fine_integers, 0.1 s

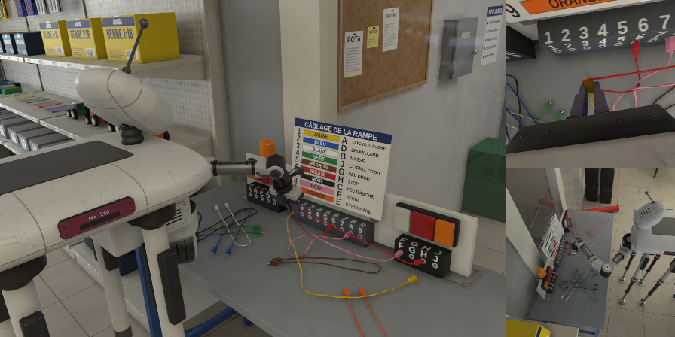R 782 65 109, 43 5 -90, 12 -99 0, 12. Base. Camera -255 -865 800, 63 69 -35, 72 -69 -6
78241,6530,10940,-30341,-1766,-6829,1188,0,0,0

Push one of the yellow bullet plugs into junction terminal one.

79039,11552,10416,-30430,-544,-6948,3,-6,-8,-5
